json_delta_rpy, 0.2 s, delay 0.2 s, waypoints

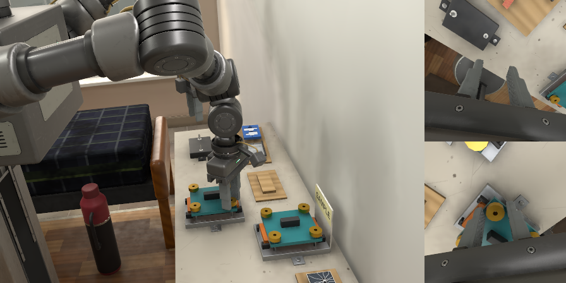R 515 -128 60, 0 0 -100, -54 -84 0, 33. L 441 179 152, 0 0 -100, 42 -91 0, 36. Camera 491 -902 592, -1 90 -44, 100 -3 -8

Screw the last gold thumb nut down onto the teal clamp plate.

{"right": {"position": {"x": 0.1, "y": -0.1, "z": -0.6}, "grip": 0.00}, "left": {"position": {"x": -0.1, "y": 0.4, "z": 0.2}, "rotation": {"roll": 0.0, "pitch": 0.0, "yaw": -0.3}}}
